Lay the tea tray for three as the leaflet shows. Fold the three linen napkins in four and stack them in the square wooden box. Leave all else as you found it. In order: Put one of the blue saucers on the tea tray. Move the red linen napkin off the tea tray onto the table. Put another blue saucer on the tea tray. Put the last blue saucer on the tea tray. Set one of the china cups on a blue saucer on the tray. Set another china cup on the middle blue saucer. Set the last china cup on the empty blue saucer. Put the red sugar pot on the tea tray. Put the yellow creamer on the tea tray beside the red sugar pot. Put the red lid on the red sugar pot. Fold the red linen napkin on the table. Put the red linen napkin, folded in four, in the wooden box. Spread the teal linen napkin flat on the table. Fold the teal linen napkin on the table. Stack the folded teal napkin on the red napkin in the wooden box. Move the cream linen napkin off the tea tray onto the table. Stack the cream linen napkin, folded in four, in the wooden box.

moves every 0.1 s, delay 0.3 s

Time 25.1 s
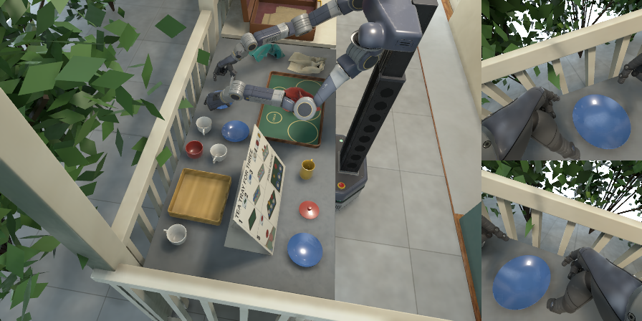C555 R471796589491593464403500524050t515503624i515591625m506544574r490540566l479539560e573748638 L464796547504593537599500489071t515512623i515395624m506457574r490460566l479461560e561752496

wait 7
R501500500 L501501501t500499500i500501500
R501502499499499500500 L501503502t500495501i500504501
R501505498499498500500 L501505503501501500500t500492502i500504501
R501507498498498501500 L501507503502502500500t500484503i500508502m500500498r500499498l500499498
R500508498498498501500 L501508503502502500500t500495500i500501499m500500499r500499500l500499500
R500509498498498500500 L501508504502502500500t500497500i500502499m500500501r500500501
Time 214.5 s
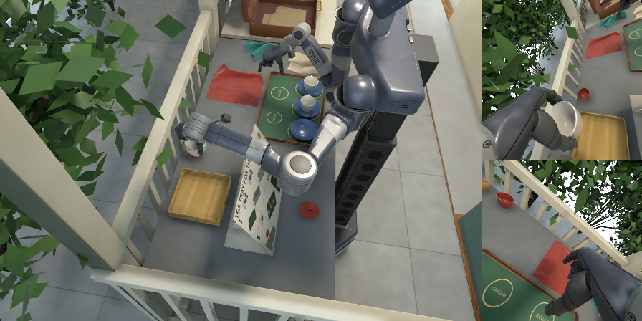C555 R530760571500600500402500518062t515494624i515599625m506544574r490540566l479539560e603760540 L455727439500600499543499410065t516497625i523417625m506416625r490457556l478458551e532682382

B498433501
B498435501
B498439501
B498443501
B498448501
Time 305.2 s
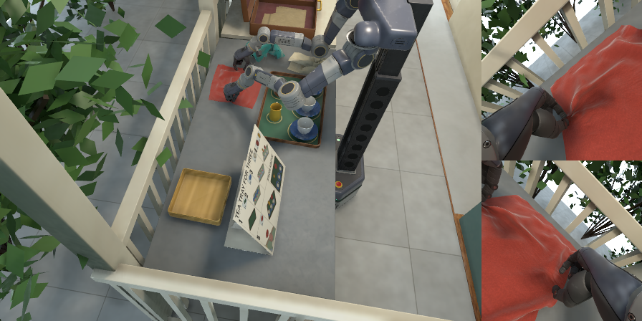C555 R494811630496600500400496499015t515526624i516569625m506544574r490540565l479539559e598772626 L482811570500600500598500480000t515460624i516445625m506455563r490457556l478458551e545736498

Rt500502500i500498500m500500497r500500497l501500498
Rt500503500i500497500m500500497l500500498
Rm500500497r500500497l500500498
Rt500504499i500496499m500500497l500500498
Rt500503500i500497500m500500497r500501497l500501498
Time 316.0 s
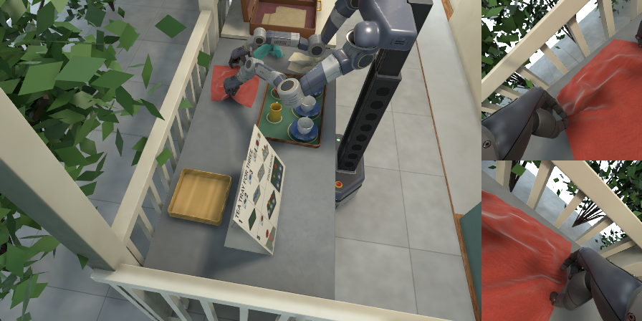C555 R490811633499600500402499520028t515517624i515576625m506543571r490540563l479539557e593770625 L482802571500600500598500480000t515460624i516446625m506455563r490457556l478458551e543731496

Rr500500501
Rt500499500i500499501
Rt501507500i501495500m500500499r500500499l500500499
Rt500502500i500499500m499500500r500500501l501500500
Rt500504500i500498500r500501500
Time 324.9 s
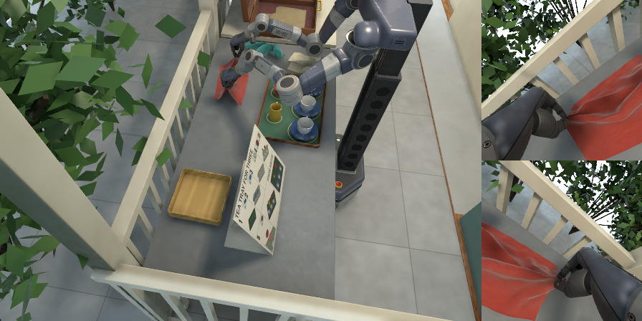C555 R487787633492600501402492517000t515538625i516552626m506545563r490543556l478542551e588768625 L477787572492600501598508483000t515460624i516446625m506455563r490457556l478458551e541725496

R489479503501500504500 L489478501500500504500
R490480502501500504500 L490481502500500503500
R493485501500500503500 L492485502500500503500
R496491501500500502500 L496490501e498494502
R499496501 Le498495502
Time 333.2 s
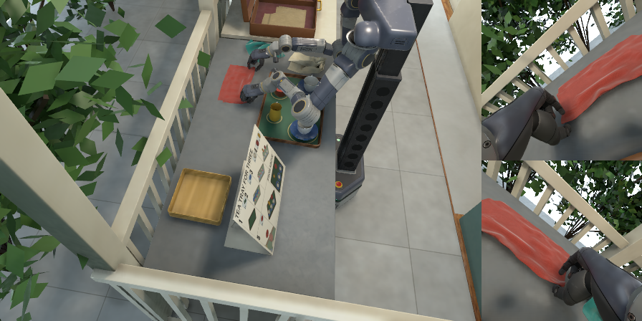C555 R512810629475597504405475516014t515526624i515567625m506544574r490540566l478539560e628778625 L502809566475597504595525483014t515474624i515433626m507457574r490460566l479461559e560747485

R509477502499500496500 L508477495499500496500t500502500e494486492
R508476502499500495500t500497500 L507475496499500496500t500503500e493484493
R505480503500500496500 L504480497500500496500e494487495
R503487502 L503487498
R502494501500500499500
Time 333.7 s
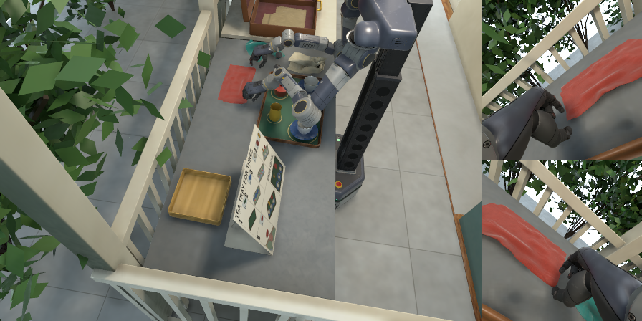C555 R517800630481598503403481517020t515523624i516571625m506544574r490540566l478539560e627778625 L506800564481598503597520483019t515477624i515429626m507457574r490460566l479461559e558742482

hold
hold
hold
R500500499500498500500t500499500i499501500 L501499500
R500499498500495500500t500497500i499503500 L501497500
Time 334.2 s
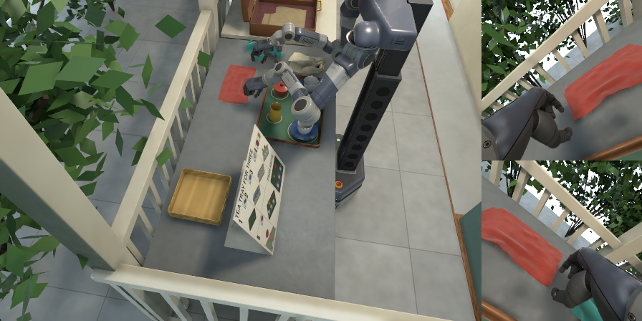C555 R518797630483598503403483517021t515522624i516571625m506544574r490540566l478539560e625778625 L506797564483598503597518483021t515478624i515429626m507457574r490460566l479461559e558740481

R499498497501491499500 L502495500499501499500
R498498495501487499500t500497500i500504500 L503493499
R498499494501485499500t500498500 L502493499
R498499494501485498500t500497500i500503500 L502492499500501499500
R498498494501484498500t500497500i500503500 L503492499
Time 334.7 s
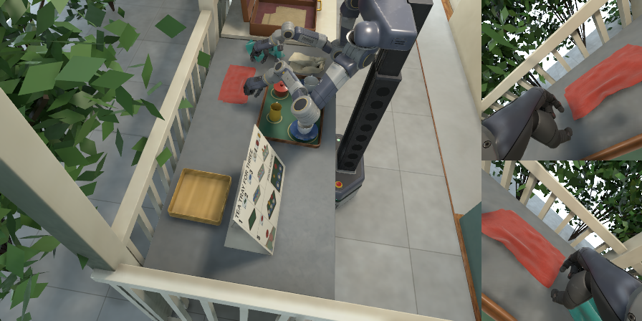C555 R517797629484599502401484504025t515519624i515574625m506544574r490540566l478539560e623778625 L507795563484599503597516482021t515478624i515429626m507457574r490460566l479461559e557739480

R498498493501484499500t500496500i500503500 L503492499500501499500i500499500
R498498493501484499500i500503500 L503492499
R498498493501484498500t500496500i500503500 L503492500500501499500
R498497494501484498500i500503500 L503492500
R498498494501484499500t500497500i500503500 L502492499500501499500
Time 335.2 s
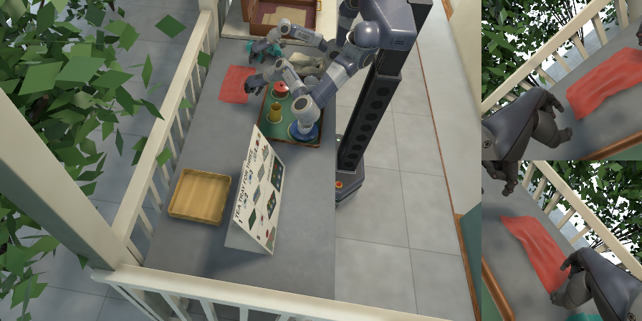C555 R515796625487599500404487473032t514515624i515579625m506544574r490540566l478539560e617777626 L508791563485599503597515481021t515479624i515428626m507457574r490460566l479461559e557736479

R498498493501484499500t501497500i500503500 L502492499
R497498494501485498500t501496500i500503500 L503492499499501499500e497493499
R497498494501485498500i500503500 L503492499e496491498
R498498493501484498500t500497500i500503500 L503492500500501499500
R498498493501484498500t500497500i500503500 L503493500500501499500
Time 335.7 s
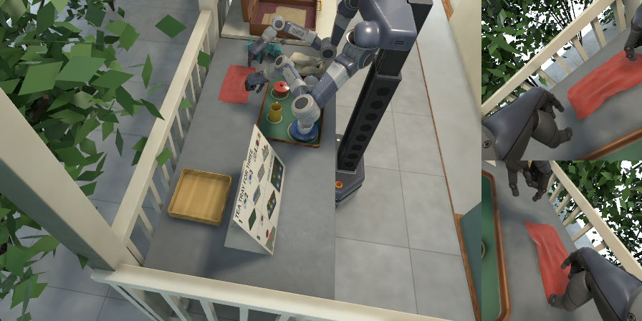C555 R513795621490600498416491446039t515510624i515584625m506544574r490540566l478539560e608776627 L509787562487599503597513479021t515479624i515428626m507457574r490460566l479461559e556734477

R498498494501484498500t500496500i500504500 L503492499
R498498494501484499500 L503492499500501499500
R498498493501485499500t500496500i500504500 L503492499500502499500
R498498493501485498500 L503492499
R498498494501484498500t499496500i500504500 L503492500500501499500
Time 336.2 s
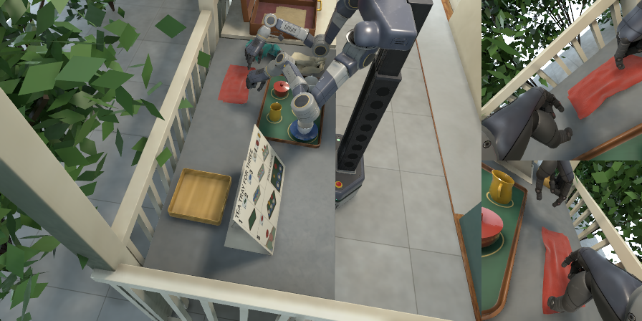C555 R511794617494600498439495421047t515505624i515589626m506544574r490540566l478539560e599772629 L510783562489599503597511477021t515479624i515428626m507457574r490460566l479461559e556731476

R497497494501484498500 L503492500
R497498494501485498500t500496500i500503500 L502492500499501499500
R498498493500485499500i500502500 L503493499
R499498494500486499500i500502500 L503493499500501500500
R499498496501490499500t500499500 L502495499
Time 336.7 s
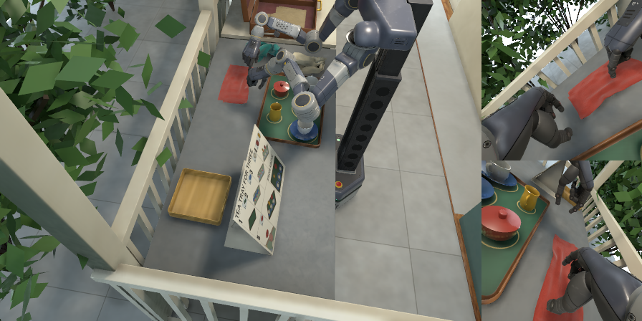C555 R510794614498600499462499407054t515500624i515594626m506544574r490540566l478539560e589767632 L511779561491600502596509475021t515479624i515428626m507457574r490460566l479461559e555728475

R500499497501494500500 L502496500
R501499499500497500500 L501498500500500499500
hold
hold
hold
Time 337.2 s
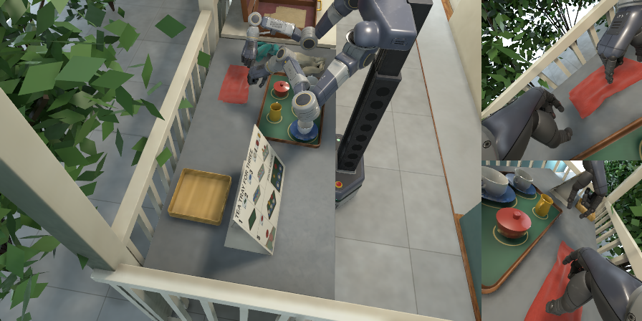C555 R509793612500600500479500402057t515498624i515596626m506544574r490540566l478539560e584764632 L511777561492600502596509474021t515479624i515428626m507457574r490460566l479461559e555727474

B501501500
B508506500
B520514501
R498501498 L498501499500500500500 B530521501
B533524501
B527519501
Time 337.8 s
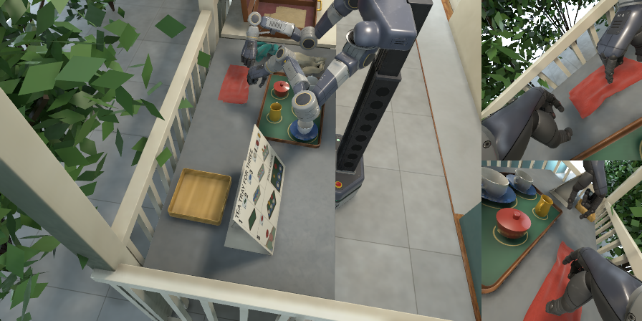C555 R506793610499600499479499402057t515498624i515596626m506544574r490540566l478539560e579764630 L508776559491600502596509474021t515479624i515428626m507457574r490460566l479461559e551727472

B514510501
L509495503
hold
hold
hold
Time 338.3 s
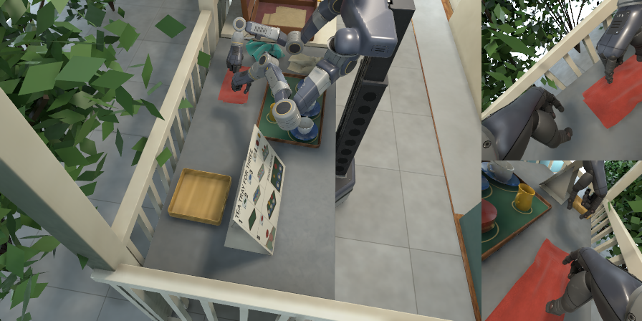C555 R491794602500600500479500402057t515498624i515596626m506544574r490540566l478539560e567764624 L494777552492600503596508475021t515479624i515428626m507457574r490460566l479461559e539727466

hold
hold
hold
hold
hold
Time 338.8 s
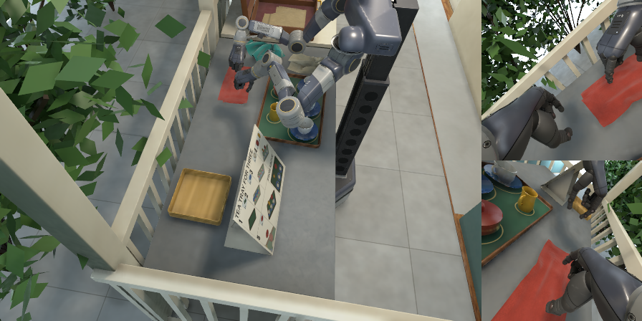C555 R492794603500600500479500402057t515498624i515596626m506544574r490540566l478539560e567764624 L495777552492600502596508475021t515479624i515428626m507457574r490460566l479461559e539727466

R501503500
R499509499
R500515499
R501520499
R501523499
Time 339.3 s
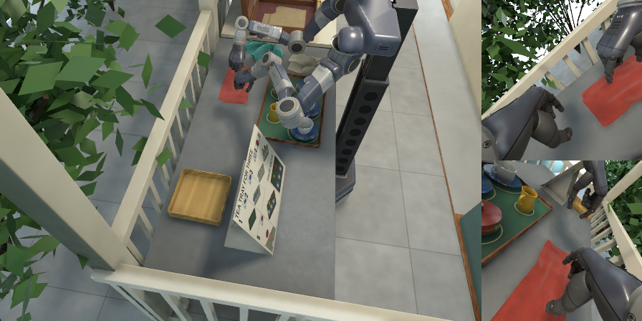C555 R492795603500600500479500402057t515498624i515596626m506544574r490540566l478539560e567764624 L495777552492600502596509475021t515479624i515428626m507457574r490460566l479461559e539727466

R500524499499499500500
R500520499
R500515500
R501511500
R501507500
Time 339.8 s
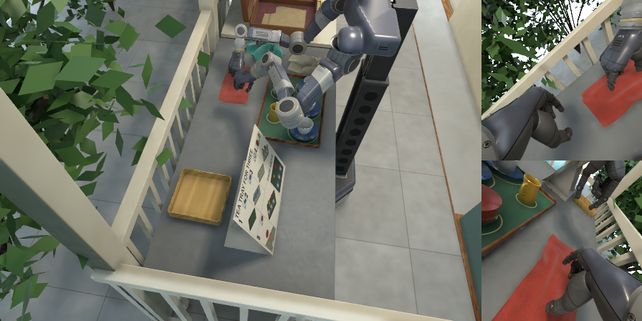C555 R492807602500600499480499402057t515498624i515596626m506544574r490540566l478539560e569765624 L495777552492600502596509475021t515479624i515428626m507457574r490460566l479461559e539727466

R501504500
R501502500
hold
hold
hold
